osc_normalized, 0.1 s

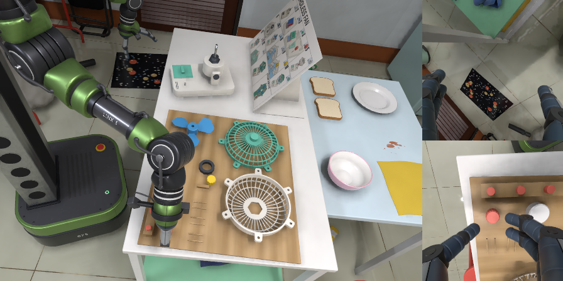R 327 -605 862, 1 6 -100, 33 94 6, 36, tips 0 -27 145, 12 26 147, -12 26 147. L 420 306 720, 37 11 -92, -89 -25 -39, 126, tips 0 75 145, 12 -74 147, -12 -74 147. Base. Camera 258 -885 1578, 28 55 -79, 94 -32 11

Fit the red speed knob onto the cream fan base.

[0.000, 0.000, 0.000, 0.000, 0.000, 0.000, 0.44, 0.000, 0.000, 0.000, 0.000, 0.000, 0.000, 0.000, 0.000, 0.000, 0.000, 0.000, 0.000, 0.000, 0.000, 0.000, -1.00, 0.000, 0.000, 0.000, 0.000, 0.000, 0.000, 0.000, 0.000, 0.000, 0.000, 0.000, 0.000]
